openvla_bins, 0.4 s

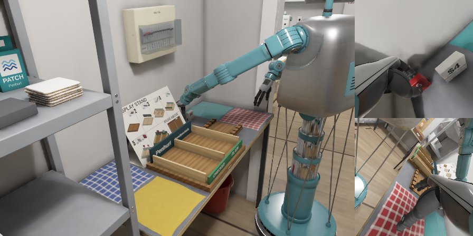R 511 -99 1609, -6 86 51, -71 32 -62, 96, tips 15 -12 123, 21 106 124, 4 106 125. L 9 1 1659, 4 91 42, 83 20 -52, 24, tips 15 -27 124, 21 -65 126, 4 -67 125. Base. Camera 742, -4 -91 -42

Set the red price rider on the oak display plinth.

128 128 128 128 128 128 255 128 128 128 128 128 128 128 128 128 128 128 128 128 128 128 30 128 126 128 128 132 128 128 133 128 128 128 128
